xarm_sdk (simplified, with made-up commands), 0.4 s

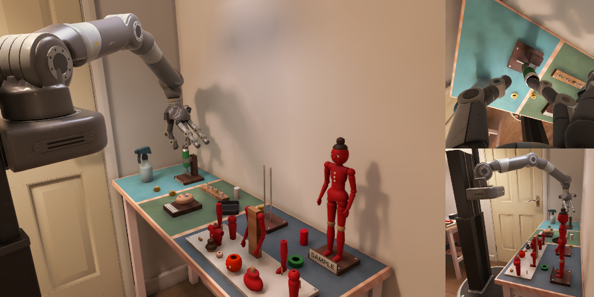R 680 381 855, 2 -7 -100, 20 -98 7, 30, tips 0 -29 176, 30 124 157, 0 25 176, -30 124 157. Base. Camera -156 -782 1243, 66 70 -28, 72 -69 -5
arm.set_servo_cartesian([680.3, 381.1, 855.2, 176.1, -0.3, 11.6])
arm.set_gripper_position(169)
arm.move_thumb(0.0, -28.6, 176.2)
arm.move_index(30.3, 124.4, 157.0)
arm.move_middle(0.0, 25.0, 175.8)
arm.move_ring(-30.3, 124.4, 157.2)
base.move(0.0, 0.0, 0.0)

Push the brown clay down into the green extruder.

arm.set_servo_cartesian([679.5, 378.6, 891.7, 177.0, -0.1, 11.7])
arm.set_gripper_position(187)
arm.move_thumb(0.0, -28.8, 176.2)
arm.move_index(30.3, 123.8, 157.6)
arm.move_middle(0.0, 28.0, 180.6)
arm.move_ring(-30.3, 124.3, 157.3)
